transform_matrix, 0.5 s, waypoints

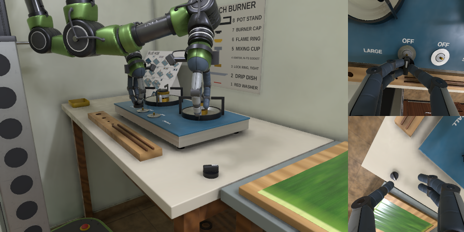R 215 -569 977, 0 0 -100, 85 53 0, 50, tips 0 -34 145, 12 33 147, -12 33 147. L 296 -189 928, 0 0 -100, -18 -98 0, 7, tips 0 12 145, 12 -11 146, -12 -12 146. Base. Camera -264 -991 1131, 65 71 -27, 73 -69 -3
right matrix: -0.529 0.849 0.002 0.215 0.849 0.529 0.003 -0.569 0.001 0.003 -1.000 0.977; gripper: 0.050; thumb: 0.000 -0.034 0.145; index: 0.012 0.033 0.147; middle: -0.012 0.033 0.147
left matrix: 0.983 -0.183 0.003 0.296 -0.183 -0.983 0.003 -0.189 0.002 -0.003 -1.000 0.928; gripper: 0.007; thumb: 0.000 0.012 0.145; index: 0.012 -0.011 0.146; middle: -0.012 -0.012 0.146
base: 0.000 0.000 0.000

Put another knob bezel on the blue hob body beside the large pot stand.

right matrix: -0.703 0.711 -0.003 0.171 0.711 0.703 0.004 -0.619 0.005 0.001 -1.000 0.900; gripper: 0.051
left matrix: 0.984 -0.180 0.000 0.296 -0.180 -0.984 0.001 -0.189 0.000 -0.001 -1.000 0.928; gripper: 0.000; thumb: 0.000 -0.001 0.139; index: 0.012 0.001 0.141; middle: -0.012 -0.001 0.142
base: 0.000 0.001 0.001
